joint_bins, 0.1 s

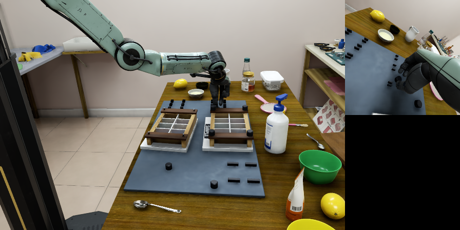R joints -8 32 51 32 -62 -60, 704 197 48, 0 0 -100, 53 85 0, 26, tips 20 34 148, 31 79 150, 8 78 150, -13 48 80. Torso joints 714. Base. Camera 306 -961 577, 14 89 -43, 98 -19 -7

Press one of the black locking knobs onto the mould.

128 129 124 129 131 126 57 128 128 128 128 128 128 128 128 128 128 128 128 128 128 128 128
